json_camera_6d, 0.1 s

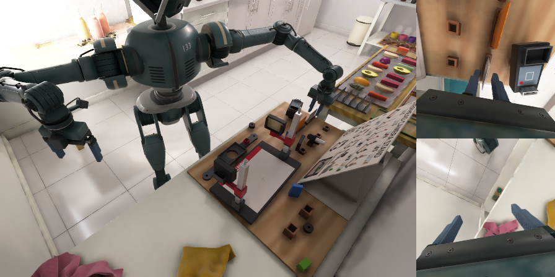R -386 51 688, 0 71 71, 99 8 -8, 110. L 518 -133 1122, -4 67 74, -68 -56 47, 27. Base. Camera 1544, 0 -70 -71
{"right": {"position": [-0.386, 0.051, 0.688], "rotation": [0.115, -0.703, 0.702, 0.993, 0.083, -0.080], "gripper": 0.110}, "left": {"position": [0.518, -0.133, 1.122], "rotation": [-0.736, 0.478, -0.479, -0.676, -0.564, 0.475], "gripper": 0.027}, "base": [0.000, 0.000, 0.000]}

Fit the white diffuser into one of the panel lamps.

{"right": {"position": [-0.385, 0.051, 0.689], "rotation": [0.115, -0.703, 0.702, 0.993, 0.083, -0.080], "gripper": 0.110}, "left": {"position": [0.518, -0.132, 1.123], "rotation": [-0.736, 0.478, -0.479, -0.676, -0.563, 0.476], "gripper": 0.027}, "base": [0.000, 0.000, 0.000]}
